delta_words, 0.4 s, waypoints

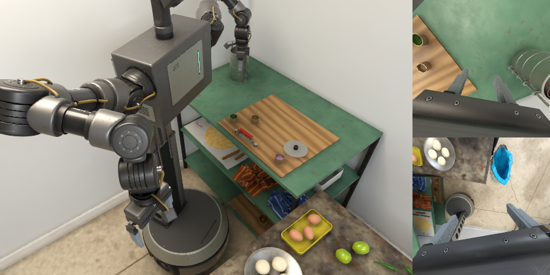R -160 698 408, 0 100 0, -52 0 -85, 110. L 162 950 1564, 0 100 1, 16 -1 99, 57. Base. Camera 1163, -3 70 72, 100 4 0

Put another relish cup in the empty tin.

R right 0 L left 28 down 70 near 142 tipaway 0 B500500500
